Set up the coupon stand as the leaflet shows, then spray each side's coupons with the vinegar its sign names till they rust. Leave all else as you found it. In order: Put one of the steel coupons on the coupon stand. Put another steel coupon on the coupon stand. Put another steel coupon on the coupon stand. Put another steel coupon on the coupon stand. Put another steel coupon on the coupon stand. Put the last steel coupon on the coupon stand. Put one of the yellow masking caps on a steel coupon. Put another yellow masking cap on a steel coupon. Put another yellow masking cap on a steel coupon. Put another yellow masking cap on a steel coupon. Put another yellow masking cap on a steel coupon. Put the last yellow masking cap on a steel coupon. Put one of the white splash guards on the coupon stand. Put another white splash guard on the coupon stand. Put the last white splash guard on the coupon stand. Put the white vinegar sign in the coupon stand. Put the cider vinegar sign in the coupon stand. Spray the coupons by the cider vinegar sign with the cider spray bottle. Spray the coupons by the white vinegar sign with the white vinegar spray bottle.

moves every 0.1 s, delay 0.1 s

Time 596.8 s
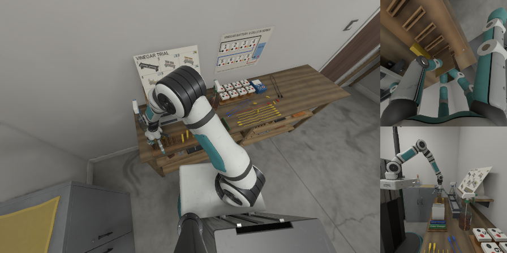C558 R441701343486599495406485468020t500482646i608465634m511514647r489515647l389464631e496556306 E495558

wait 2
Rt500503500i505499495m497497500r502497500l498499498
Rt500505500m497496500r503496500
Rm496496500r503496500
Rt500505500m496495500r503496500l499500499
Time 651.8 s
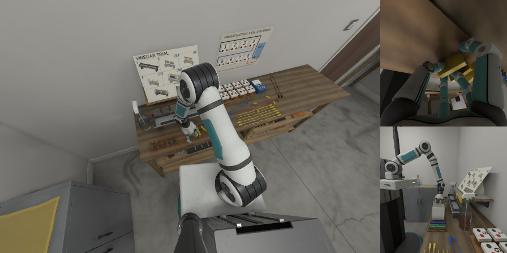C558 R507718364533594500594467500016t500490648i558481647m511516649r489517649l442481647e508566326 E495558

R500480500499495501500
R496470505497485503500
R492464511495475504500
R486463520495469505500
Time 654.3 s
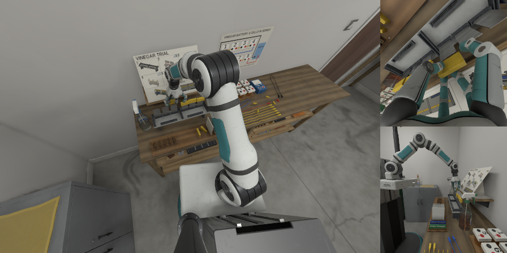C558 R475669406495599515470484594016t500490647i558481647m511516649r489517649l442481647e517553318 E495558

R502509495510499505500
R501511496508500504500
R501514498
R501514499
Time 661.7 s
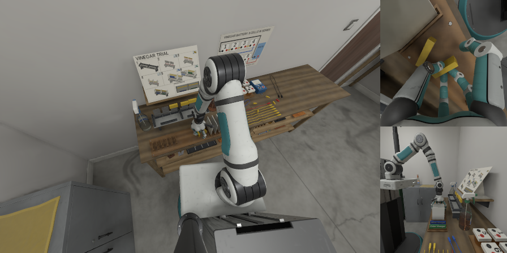C558 R517716369505600501405505468015t500490648i558481647m511515649r489515649l442481647e526560329 E495558

R501506499
Rt500504497r503495498
hold
hold
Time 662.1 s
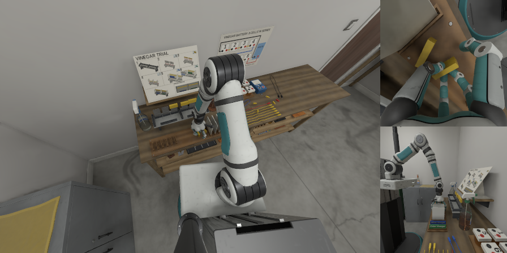C558 R517717369505600501405505468015t500491647i558481647m511516649r490516650l442481647e526561329 E495558

Rr501495498
R500501499r501496498
R498493500500501500500t500505497r500496499
R494484502500505500500
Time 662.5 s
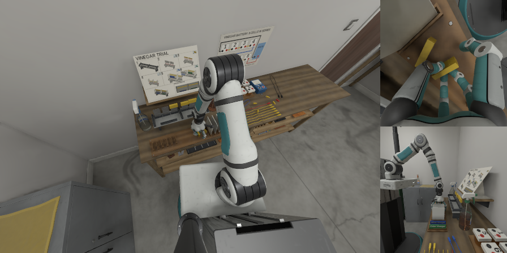C558 R517717369505600501405505468015t500490647i558481647m511515649r490515649l442481647e526561329 E495558

R482475508501513502500
R470470514502521503500
R463468518502525503500
R461468519502527504500
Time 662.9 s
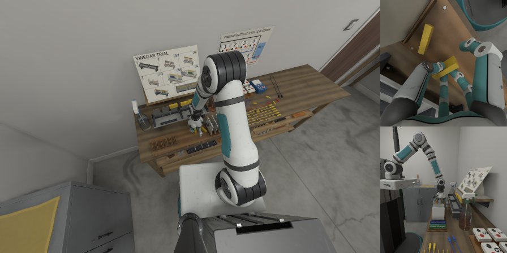C558 R510708372503600502401503486015t500491647i558481647m511516649r490516650l442481647e524556324 E495558

R461467519502527504500
R462467518502527504500
R461467518502527504500
R461468518502527504500
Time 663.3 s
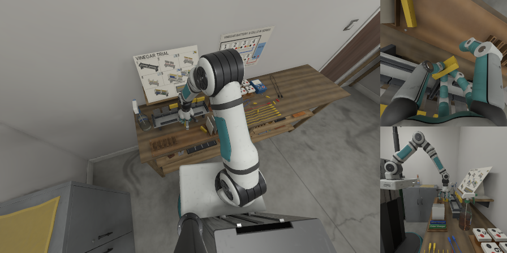C558 R493694381499600505403498525015t500491647i558481647m511516649r490516650l442481647e520553319 E495558

R462468518502527504500
R462467519502527504500
R461467519502527504500
R461468518502528504500
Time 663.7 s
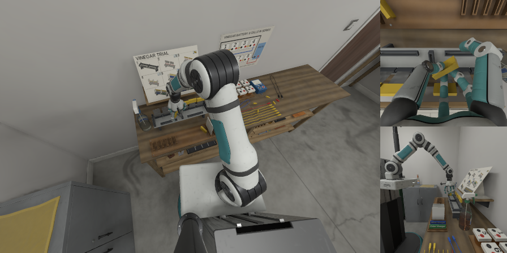C558 R476681390497600508421492561015t500491647i558481647m511516649r490516650l442481647e516552316 E495558

R462469517502528504500
R465473516502526504500
R477488511502521504500
R489503505501515503500
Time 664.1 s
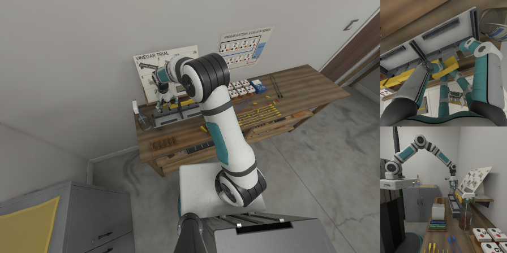C558 R459668398496599513452487587015t500491647i558481647m511516649r490516650l442481647e510554316 E495558

R498507502501509502500
R500504500
R501501498500501501500
hold
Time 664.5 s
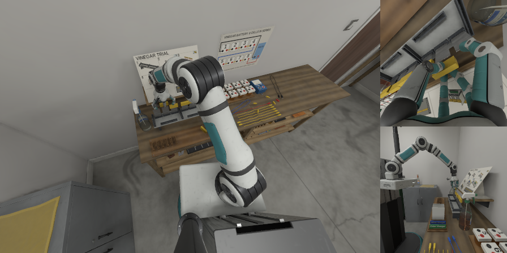C558 R456670399496599515467485593015t500491647i558481647m511516649r490516650l442481647e509556317 E495558

hold
R502500500496501498500
R502502500492502497500
R502507500493502497500
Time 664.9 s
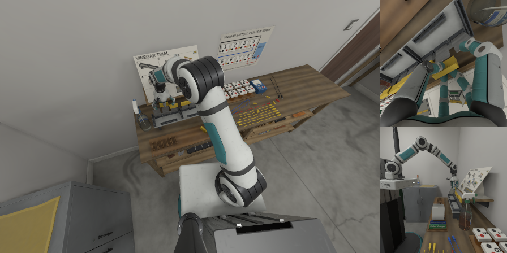C558 R456670399496599512467487594015t500491647i558481647m511516649r490516650l442481647e508557318 E495558

R502510500496501498500
R501511499
R501513499
R501512499
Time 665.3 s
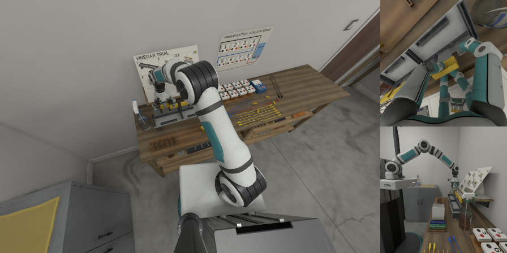C558 R456674399500600505469495595015t500491647i558481647m511516649r490516650l442481647e506562321 E495558

R501511499
R501506499
R501503499
hold
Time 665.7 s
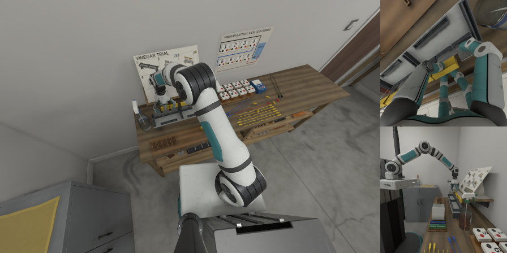C558 R456679399499600505469495595015t500491647i558481647m511516649r490516650l442481647e505564323 E495558

hold
Rt500496500m502502500r497501500
Rm503501500r496501500
Rr495500500
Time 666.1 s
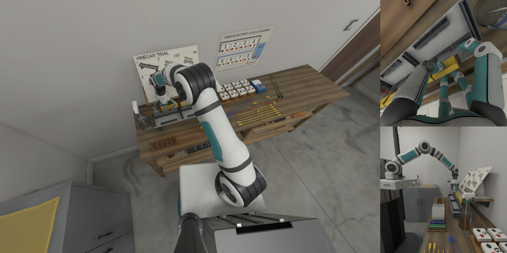C558 R456679399499600505469495595016t500490646i558481647m511516649r490516650l442481647e505565323 E495558

Rt500496500m502502500r496501500
Rt500496500m501503500r499502500
Rm501503500r500503500
Rt500496500r500503500
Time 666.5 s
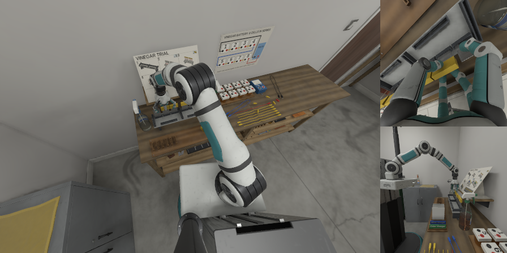C558 R456680399499600505469495595024t500485646i558481647m514518649r485517650l442481647e505565323 E495558

Rt500496500r499503500
Rm500501499r499503500
Rm500500499
Rr500501499
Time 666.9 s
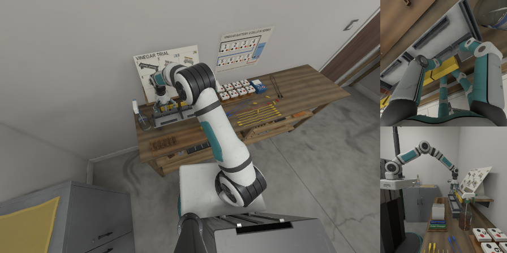C558 R456680399499600505469495595030t500480646i558481647m514520649r485521650l442481647e505565323 E495558

Rm499499499r500500499
R501497499r501499499
R501491499m499499499r501498499
R501483499r501498499
R502480499
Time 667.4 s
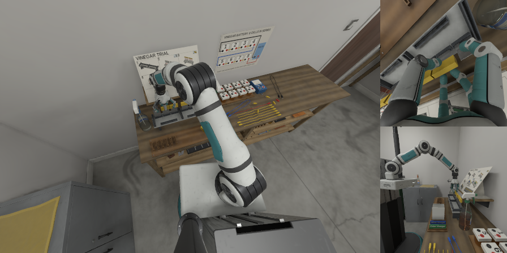C558 R456677399499600505469495595029t500480646i558481647m513519647r485520648l442481647e506564322 E495558

R502481498r501499498
R501489499r501499499
Rr501499499
R501499499499500500500
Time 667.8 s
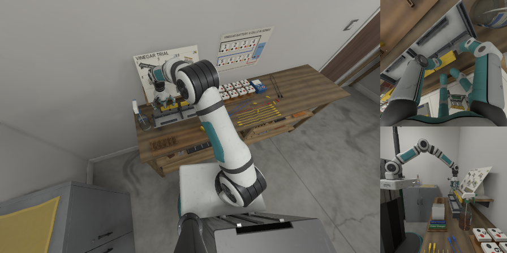C558 R456672399499600505469495595028t500480646i558481647m513519647r487519647l442481647e507561321 E495558

hold
hold
Rt500504500i494502500m502502500r498502500l506502500
Rt500505500
Rt500512494i494502500l506502500
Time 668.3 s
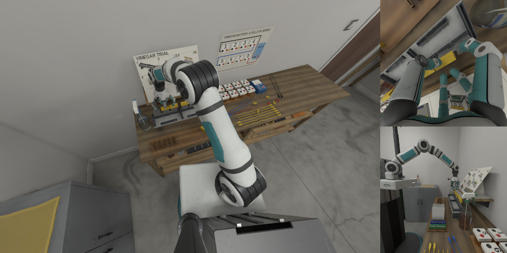C558 R456672399499600504469496595027t500481646i558481647m513519647r487518647l443482647e507561321 E495558

Rt500512494i494502500m502502500r498502500l506502500
Rt500511493i495502500m502502500r499502500l505502500
Rt500511492i495502500r499502499l505501500
Rt500510492m501502500r499503500l503501500
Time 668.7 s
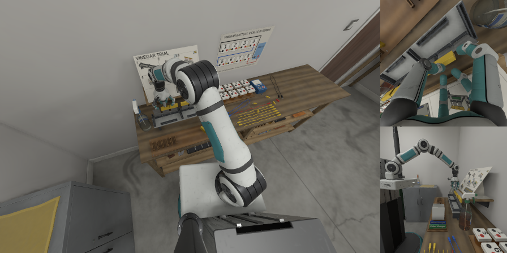C558 R456672399499600504469496595023t500494641i550484647m516521647r484521647l450484647e507561321 E495558

Rt500510491m501502499r498503500
Rt500509492m501503500
Rt500509490i499500500m501502500
Rt500507493r499501500
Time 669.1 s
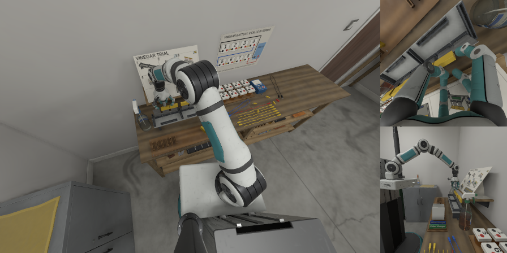C558 R456672399499600504469496595027t500507630i547485647m517523646r483524647l453485647e507561321 E495558

Rt500507493
R501497499t500516479
R502490499501495499500
R504482498501488498500t500510484
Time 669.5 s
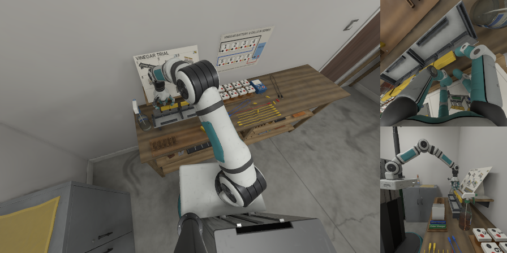C558 R456671399499600504469496595036t500518618i547485647m517524647r482525647l453485647e507561321 E495558

R510479495501479497500t500503491
R518483492501472495500
R529498488501469494500
R536514484500469494500
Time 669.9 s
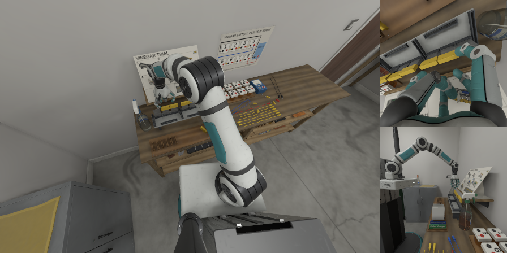C558 R460664398503600506443496582043t500528600i547485647m517524647r482525647l453485647e509556317 E495558

R540523483500470493500
R541526483500471493500
R542527483500472494500
R542527482500472494500
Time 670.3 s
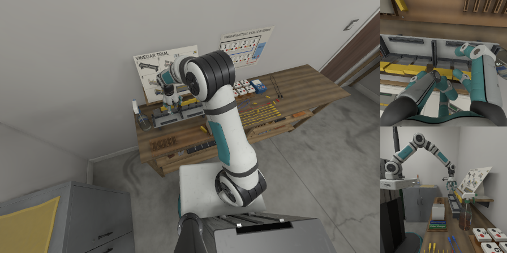C558 R476673391509599509413503549043t500528600i547485647m517524647r482525647l453485647e514551314 E495558

R542527482499471493500
R541527482499471493500
R541526483498472493500
R541526483497472492500
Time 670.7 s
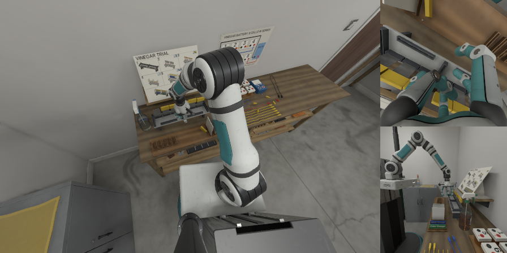C558 R494685384513598513401512508043t500528600i547485647m517524647r482525647l453485647e518549314 E495558

R541527483497472491500
R541527483498472492500
R541526483498472492500
R538525483497474492500
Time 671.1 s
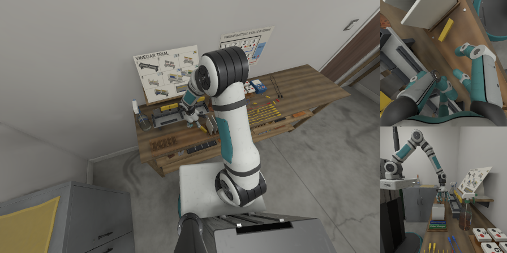C558 R511697377519597515409523466043t500528600i547485647m517524647r482525647l453485647e522550317 E495558

R529519487498481494500
R519512492499488496500
R511506495500493498500
R505502497500497499500
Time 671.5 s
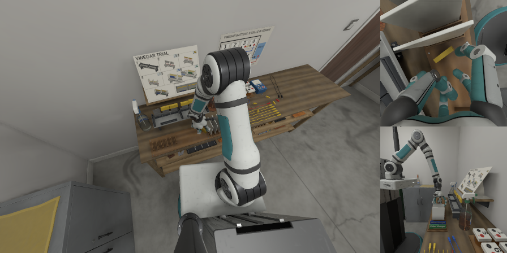C558 R523706372522596518425529440043t500528600i547485647m517524647r482525647l453485647e524553321 E495558

hold
R501499499
R502499500500500500500
hold
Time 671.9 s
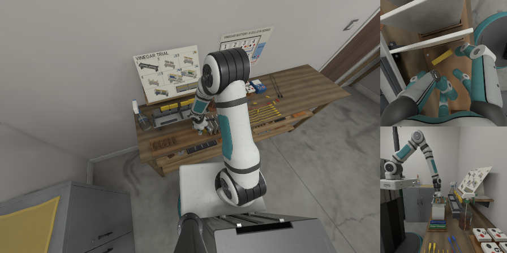C558 R524706371522596519427529438043t500528600i547485647m517524647r482525647l453485647e524553321 E495558

R501499499
hold
hold
R502505500
R503512501
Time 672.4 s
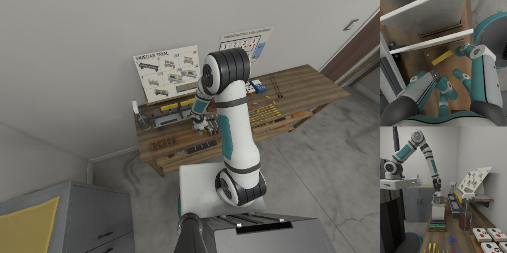C558 R525706371523596519427529438043t500528600i547485647m517524647r482525647l453485647e524553321 E495558

R504515502
R503515502
R502512501
R501510499
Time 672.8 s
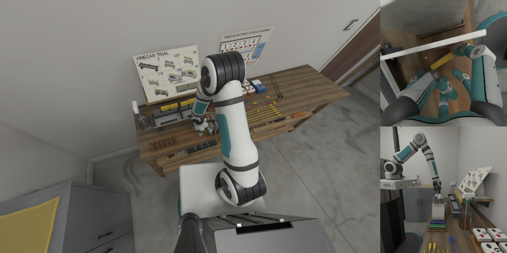C558 R526712372523596519427529438043t500528600i547485647m517524647r482525647l453485647e524557325 E495558

R501508499501500500500
R501507499
R501504500
hold
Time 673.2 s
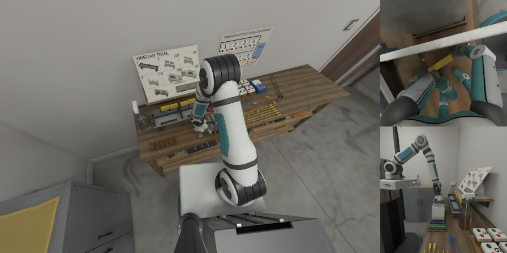C558 R526716372523595519427530438043t500528600i547485647m517524647r482525647l453485647e523561328 E495558

hold
hold
Ri492503500l508502500
Ri495502502l506502501
Ri495502501l506502501
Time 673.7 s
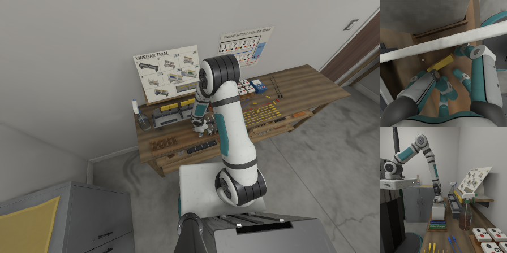C558 R526717373523595519427530438043t500528600i547485647m517524647r482525647l453485647e523561328 E495558

Ri494502501l506502501
Ri492502500l507502500
Ri492502500l508502500
Ri491502499l508503499
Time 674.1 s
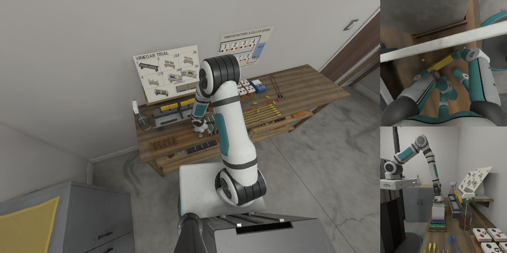C558 R526717373523595519427530438043t500528600i538488648m517524647r482525647l462488648e523561328 E495558

Ri491502498l509503499
hold
Rl509501498
hold
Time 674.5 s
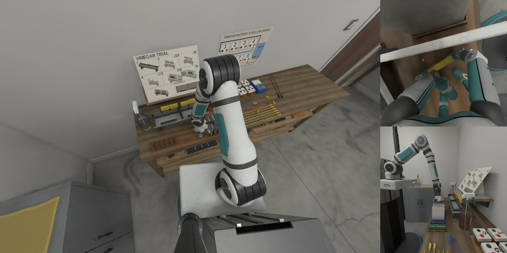C558 R526717373523595519427530438043t500528600i537489649m517524647r482525647l463489649e523561328 E495558

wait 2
R500499498
R498497497
R495495496500499501500
R490495494
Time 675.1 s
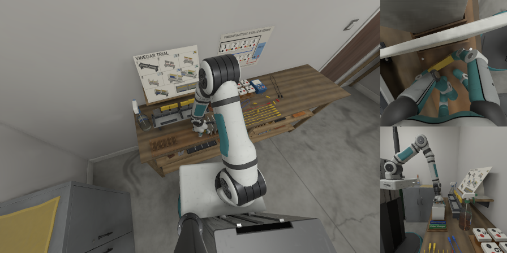C558 R525716372522595519427530438043t500528600i537489649m517524647r482525647l463489649e522560328 E495558

R485497492500500500500
R485500492
R487502493
R493503495
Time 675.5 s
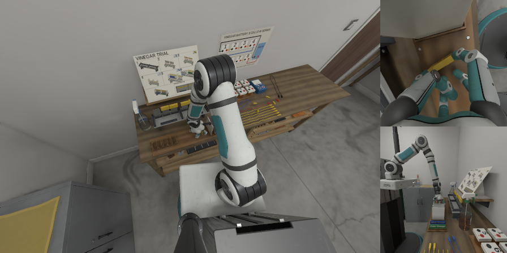C558 R519716369522596519427530438043t500528600i537489649m517524647r482525647l463489649e519560326 E495558

R498504498
R501503499
hold
hold
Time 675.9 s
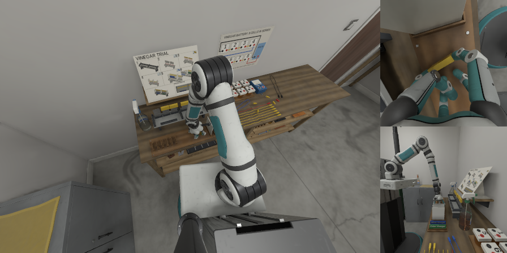C558 R517717369522596520427530438043t500528600i537489649m517524647r482525647l464489649e517561326 E495558

Ri509497500l491497500
Ri512496502l488496502
Ri512496502l488496502
Ri510496500l490497501
Rl494498498
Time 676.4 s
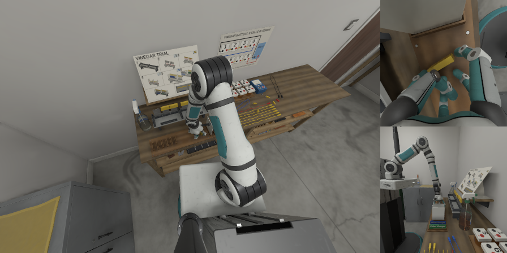C558 R517717369522596519427530438043t500528600i547486650m517524647r482525647l454486650e517561326 E495558

Ri505498498l495498498
Ri505498498l495498498
Ri505498498l494497498
Ri505498498l494498498
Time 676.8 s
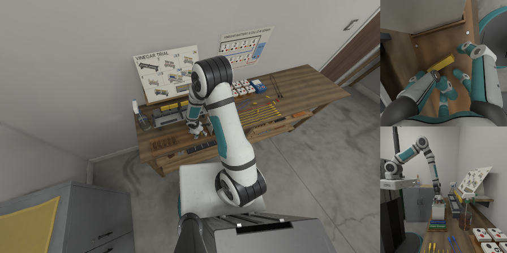C558 R517717369522596519427529438043t500528600i553483648m517524647r482525647l447483648e517561326 E495558

hold
hold
R501490500
R502481500498500501500
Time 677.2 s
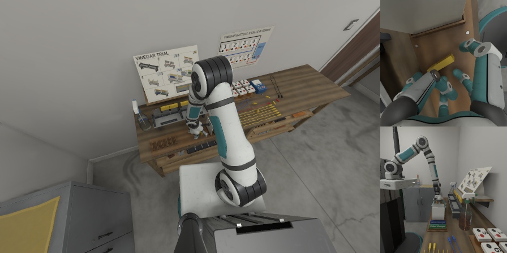C558 R517717369522596519427529438043t500528600i558482647m517524647r482525647l442481647e517561326 E495558

R504482501496500505500
R505488502494500508500
R506492504492500509500
R505492504492500509500
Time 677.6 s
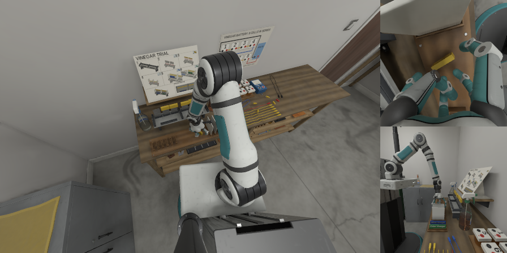C558 R518711369516598514426522437043t500528600i558481646m517525647r482525647l441481646e522556324 E495558

R505492503492500509500
R506493503491500510500
R505494503491500510500
R503496502495500507500
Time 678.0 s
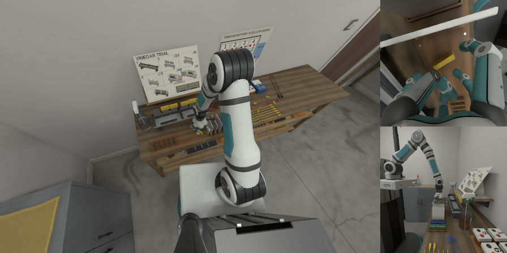C558 R520708371503600502424504435043t500528600i558481646m517525647r482525647l441481646e529555325 E495558

hold
hold
hold
Rt500494517m496494500r505493500
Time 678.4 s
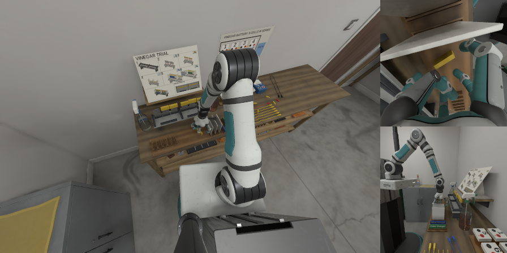C558 R520707371497600497424496435043t500528600i558481646m517525647r482525647l441481646e532555325 E495558

Rt500483530
Rt500478532
Rt500480521
Rt500481513
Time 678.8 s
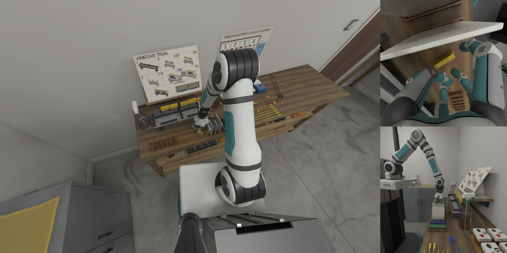C558 R520707371497600498424496435025t500514627i558481646m514520647r486519647l441481646e532555325 E495558

Rt500480510
Rt500481508
Rt500489502
Rt500495500
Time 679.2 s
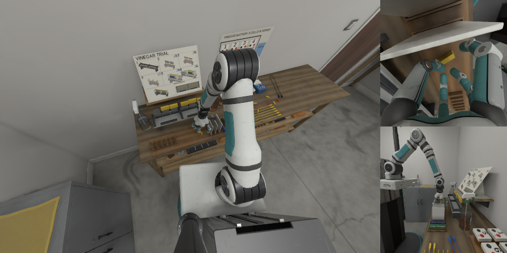C558 R520707371497600498424496435021t500490642i558481646m513519647r487518647l441481646e532555325 E495558

Rt500499498
Rt500500499
Rt500494504
hold
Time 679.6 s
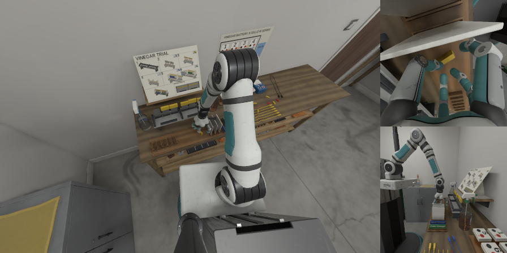C558 R520707371497600498424496435023t500485642i558481646m513519647r487518647l441481646e532555325 E495558

hold
hold
hold
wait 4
R501505499
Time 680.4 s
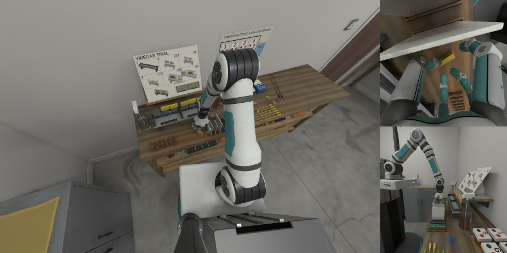C558 R520707371497600498424496435027t500480646i558481646m513519647r487518647l441481646e532555325 E495558

R501511499500499500500
R501515500
R501516500
R501514499
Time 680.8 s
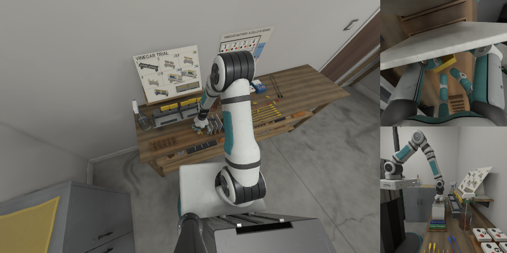C558 R520713371497600497424496435027t500480646i558481646m513519647r487518647l441481646e531558328 E495558

R501512498
R501506499
hold
hold
